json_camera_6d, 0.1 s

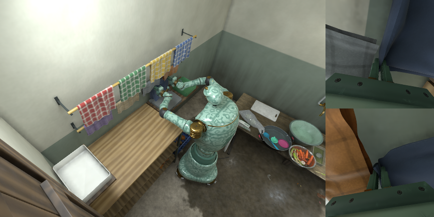R 47 -345 1915, -75 -52 41, -4 65 76, 9. L -96 -226 1809, -74 -52 42, -2 65 76, 7. Base. Camera 2275, 4 -65 -76
{"right": {"position": [0.047, -0.345, 1.915], "rotation": [0.666, -0.549, 0.505, -0.037, 0.652, 0.758], "gripper": 0.009}, "left": {"position": [-0.096, -0.226, 1.809], "rotation": [0.674, -0.554, 0.489, -0.021, 0.647, 0.762], "gripper": 0.007}, "base": [0.000, 0.000, 0.000]}

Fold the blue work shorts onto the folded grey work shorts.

{"right": {"position": [0.045, -0.347, 1.916], "rotation": [0.666, -0.549, 0.505, -0.039, 0.650, 0.759], "gripper": 0.005}, "left": {"position": [-0.097, -0.228, 1.809], "rotation": [0.675, -0.554, 0.488, -0.019, 0.647, 0.762], "gripper": 0.006}, "base": [0.000, 0.000, 0.000]}
